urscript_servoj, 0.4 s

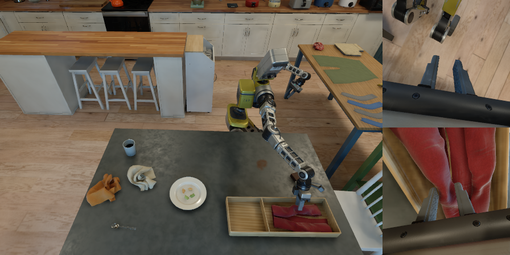R joints 65 102 -80 44 -87 66 -54, 151 -846 60, 2 -35 -94, -3 -93 35, 30. L joints 89 49 -89 105 118 -102 -104, 335 184 82, -49 -10 -87, -26 96 4, 26. Torso joints 268. Base. Camera -385 -1493 1210, -5 73 -68, 100 7 -1
servoj([1.1351, 1.7755, -1.3995, 0.7624, -1.5146, 1.1449, -0.9395]) # right
rq_move(185) # right
servoj([1.5540, 0.8524, -1.5460, 1.8385, 2.0514, -1.7732, -1.8236]) # left
rq_move(195) # left
set_torso([0.268])
set_base([0.000, 0.000, 0.0000])

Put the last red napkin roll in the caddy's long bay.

servoj([1.1088, 1.8242, -1.2652, 0.8476, -1.5931, 1.2348, -0.8954]) # right
